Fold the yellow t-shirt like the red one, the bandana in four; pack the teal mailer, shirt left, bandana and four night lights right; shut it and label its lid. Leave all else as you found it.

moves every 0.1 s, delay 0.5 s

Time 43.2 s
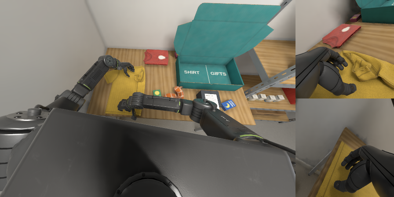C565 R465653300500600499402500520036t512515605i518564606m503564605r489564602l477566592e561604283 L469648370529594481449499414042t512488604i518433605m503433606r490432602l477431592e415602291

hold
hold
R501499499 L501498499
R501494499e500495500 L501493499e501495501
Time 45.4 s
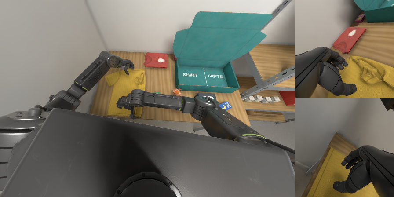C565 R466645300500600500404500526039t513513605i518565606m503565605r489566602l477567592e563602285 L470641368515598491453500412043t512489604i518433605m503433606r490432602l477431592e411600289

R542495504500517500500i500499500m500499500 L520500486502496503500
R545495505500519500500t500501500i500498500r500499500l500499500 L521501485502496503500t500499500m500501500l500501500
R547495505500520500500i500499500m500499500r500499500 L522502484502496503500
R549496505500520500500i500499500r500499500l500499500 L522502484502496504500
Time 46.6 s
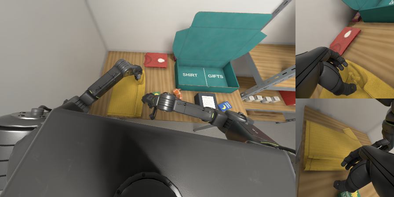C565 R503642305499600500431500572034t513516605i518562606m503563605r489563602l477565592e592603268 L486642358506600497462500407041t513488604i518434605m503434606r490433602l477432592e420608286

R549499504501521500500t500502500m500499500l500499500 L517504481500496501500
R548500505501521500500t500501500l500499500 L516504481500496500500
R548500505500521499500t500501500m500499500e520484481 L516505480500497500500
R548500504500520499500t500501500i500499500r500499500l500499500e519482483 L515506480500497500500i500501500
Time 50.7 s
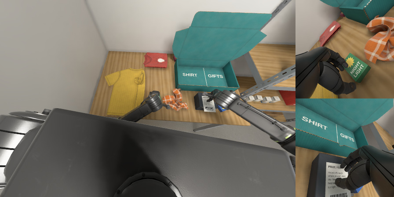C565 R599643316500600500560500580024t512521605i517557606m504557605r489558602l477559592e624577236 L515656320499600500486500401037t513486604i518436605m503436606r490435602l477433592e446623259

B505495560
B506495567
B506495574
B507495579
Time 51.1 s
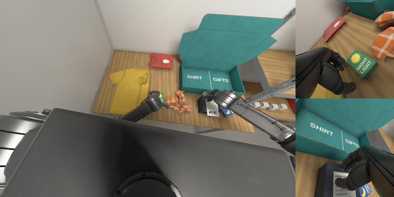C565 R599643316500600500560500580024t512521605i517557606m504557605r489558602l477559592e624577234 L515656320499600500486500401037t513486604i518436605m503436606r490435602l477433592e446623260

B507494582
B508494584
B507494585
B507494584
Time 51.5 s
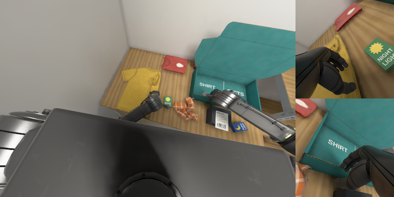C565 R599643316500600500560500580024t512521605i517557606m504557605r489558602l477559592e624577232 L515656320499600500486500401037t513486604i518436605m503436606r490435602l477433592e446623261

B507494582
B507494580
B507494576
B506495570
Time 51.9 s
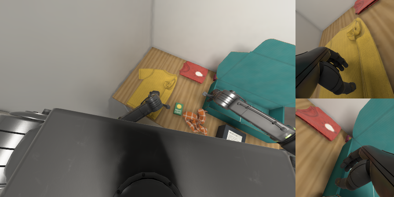C565 R599643316500600500560500580024t512521605i517557606m504557605r489558602l477559592e624577232 L515656320499600500486500401037t513486604i518436605m503436606r490435602l477433592e446623261

B506496564
B505496556
B504496548
B503497539
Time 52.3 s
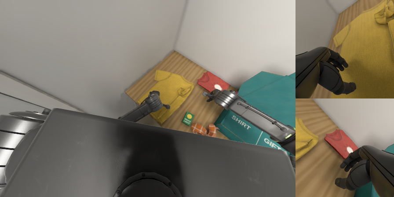C565 R599643316500600500560500580024t512521605i517557606m504557605r489558602l477559592e624577232 L515656320499600500486500401037t513486604i518436605m503436606r490435602l477433592e446623261

B502498529
B502498518
B501499508
hold
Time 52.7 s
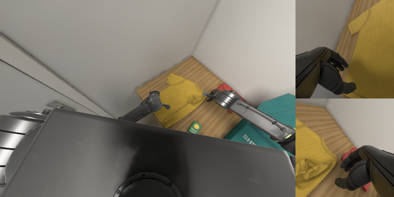C565 R599643316500600500560500580024t512521605i517557606m504557605r489558602l477559592e624577233 L515656319499600500486500401037t513486604i518436605m503436606r490435602l477433592e446623260

hold
hold
R499501500r500499500
R499503500t500501500m500499500
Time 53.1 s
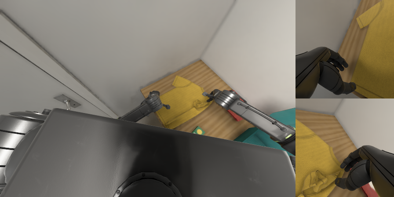C565 R599643316500600500560500580024t512521605i517557606m504557605r489558602l477559592e624577235 L515656320499600500486500401037t513486604i518436605m503436606r490435602l477433592e446623259

R499506501500501500500
R499510501i500499500l500499500
R500514502
R500517503500502500500t500501500r500499500
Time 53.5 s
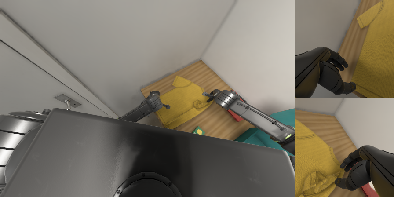C565 R599643316500600500560500580024t512521605i517557606m504557605r489558602l477559592e624577236 L515656320499600500486500401037t513486604i518436605m503436606r490435602l477433592e446623259

R500519503
R500519502t500502500i500499500r500499500l500499500
R499520501501502499500t500501500m500499500
R499520501
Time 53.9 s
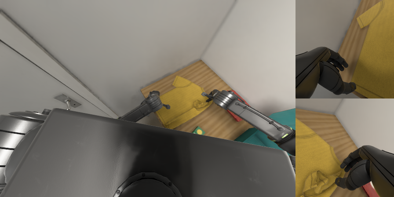C565 R599646317500600500561500579022t513522605i517556606m504556605r490557602l477559592e623578236 L515656320499600500486500401037t513486604i518436605m503436606r490435602l477433592e446623259

R499520500
R499520500500501500500
R499520499
R499519499
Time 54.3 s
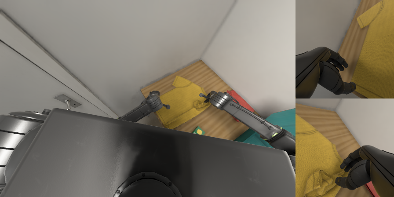C565 R599652318500600500562501578020t513523605i517556606m504556605r490556602l477558592e621582237 L515656320499600500486500401037t513486604i518436605m503436606r490435602l477433592e446623259

R499517499
R499515499
R499511499
R499507499
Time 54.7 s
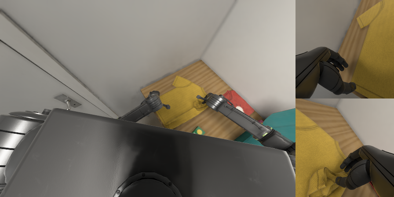C565 R599659318500600500563500577019t513524605i517555606m504555605r490556602l477558592e619587238 L515656320499600500486500401037t513486604i518436605m503436606r490435602l477433592e446623259

hold
hold
hold
Rt500506500i500494500m500495500r500495500l500495500
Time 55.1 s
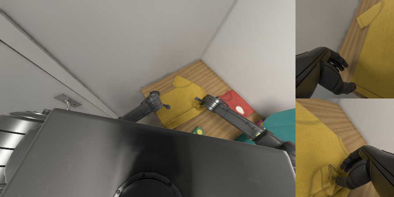C565 R599665318500600500563500577019t513524605i517555606m504555605r490556602l477558592e617590238 L515656320499600500486500401037t513486604i518436605m503436606r490435602l477433592e446623259

hold
Rt500506500i500494500m500495500r500494500l500495500
Rt500506500i500494500m500495500r500494500l500495500
Rt500506500i500494500m500495500r500494500l500495500
Rt500506500i500493500m500495500r500494500l500495500
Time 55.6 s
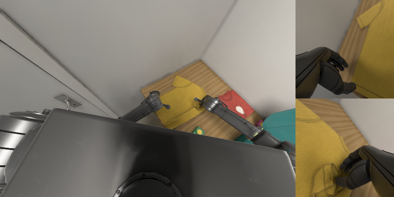C565 R599667318500600500563500577019t513524605i517555606m504555605r490556602l477557592e616591238 L515656320499600500486500401037t513486604i518436605m503436606r490435602l477433592e446623259

Rt500506500i500493499m500495500r500494500l500494500
Rt500507499i500494498m500495500r500494500l500494500
Rm500495500r500495499l500494500
Ri500497499
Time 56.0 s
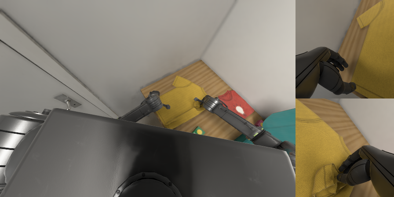C565 R599667318500600500563500577004t513531605i517547606m504548605r489548602l477550592e616591238 L515656320499600500486500401037t513486604i518436605m503436606r490435602l477433592e446623259

Rt502518494i499493497m500497498r500498500
Rt504529487i498486494m500494496
Rt506536480i497481491m501492494
Rt506533481
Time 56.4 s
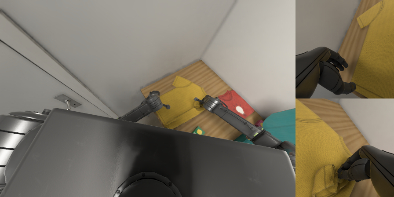C565 R599667318500600500563500577000t512535606i518542606m504543606r489541603l477543592e616591238 L515656320499600500486500401037t513486604i518436605m503436606r490435602l477433592e446623259

hold
hold
R499499500500498500500
R498498501500496500500
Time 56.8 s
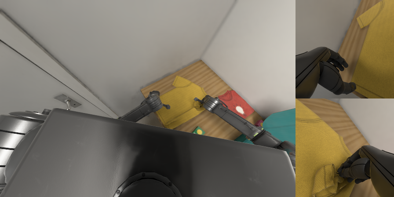C565 R599667318500600500563500577000t512540604i518543606m503542606r489538602l477540592e616591238 L515656320499600500486500401037t513486604i518436605m503436606r490435602l477433592e446623259

R498496503500492500500
R498495504500488500500
R497494506500486500500
R497493506500484500500
R497493506500484500500m498491495
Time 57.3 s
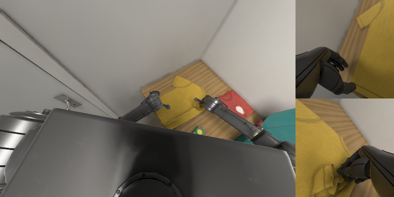C565 R599667318500600500563500577000t513543604i519542606m506542605r489538602l477540592e616591238 L515656320499600500486500401037t513486604i518436605m503436606r490435602l477433592e446623259

R498493506501483500500
R497493506501484500500
R497493506501485500500
R498494505500488500500t506527483
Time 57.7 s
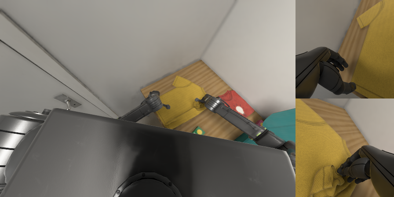C565 R599666320500600500554500584000t513543604i519542606m506542605r489538602l477540592e617589239 L515656320499600500486500401037t513486604i518436605m503436606r490435602l477433592e446623259

R498496503500491500500t501491502i499500500m501501501r500504500l500503500
hold
Rm501501501
R499499499500499500500t500495501i500499499
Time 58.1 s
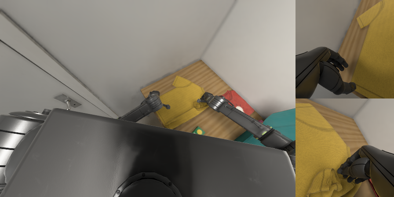C565 R598664322500600500537500593000t511545603i519541605m502541605r489538602l477540592e619586239 L515656320499600500486500401037t513486604i518436605m503436606r490435602l477433592e446623259

Rt500495501i500499500
Rt500496500m500501500
Rt499497500i500498500
Rt499498500
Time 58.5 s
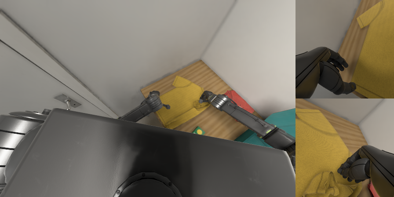C565 R598662324500600500526500597000t511543603i518543606m503541605r489541602l477542592e620584240 L515656320499600500486500401037t513486604i518436605m503436606r490435602l477433592e446623259

Rt499497501i500499500
R499498499500499500500t499497500i501500500
R499498498500498500500
R499497496500495500500t498497500
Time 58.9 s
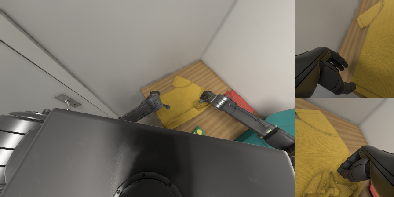C565 R598662324500600500525500597000t512542602i519543606m503540605r489542602l477543592e620584240 L515656320499600500486500401037t513486604i518436605m503436606r490435602l477433592e446623259

R499496493500492500500
R499494491500488500500
R500494490500486500500
R500494490500484500500
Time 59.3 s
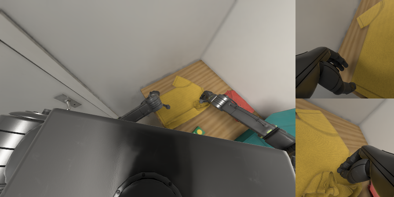C565 R598662324500600500524500597000t512541601i520542606m503540604r489542602l477543592e620584240 L515656320499600500486500401037t513486604i518436605m503436606r490435602l477433592e446623259

R500495489500484500500i500501500
R500495489500483500500
R501496489500483500500t497497500
R501497490500483500500i501500500
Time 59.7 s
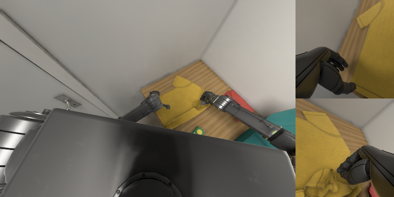C565 R598661321500600500515500599000t512541601i520542606m503540604r489542602l477543592e622581239 L515656320499600500486500401037t513486604i518436605m503436606r490435602l477433592e446623259

R501498490500483500500
R500499490499484499500m499502501
R501500490498485499500
R501502489496487499500
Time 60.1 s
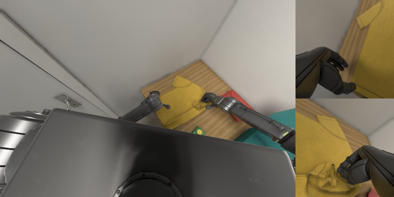C565 R598660318500600500495500600000t512541601i520543605m503540604r489542602l477543592e624576237 L515656320499600500486500401037t513486604i518436605m503436606r490435602l477433592e446623259

R501503489496487499500i499500500e503489509
R501504490496487498500
R500505492496487498500
R500506495496488498500t497498501m500501501
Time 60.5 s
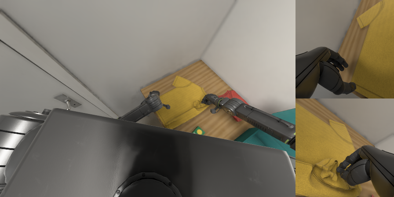C565 R599659315501600500476500597000t512540600i522543605m503540604r489542602l477543592e626571237 L515656320499600500486500401037t513486604i518436605m503436606r490435602l477433592e446623259

R499507497495490498500
R498509500495493498500i500499500
R497511501495496498500
R496512502495497497500
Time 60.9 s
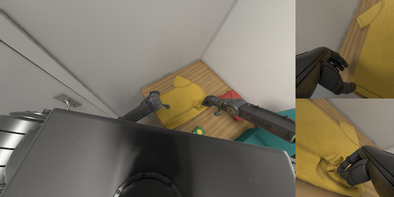C565 R599660312502600496463504593000t512540600i521543606m502540604r489542602l477543592e627568239 L515656320499600500486500401037t513486604i518436605m503436606r490435602l477433592e446623259

R497511503496498497500i499499500
R496508504496498497500
R496505505
R495502506t498505500i499496499m501500500r500496500l500498500
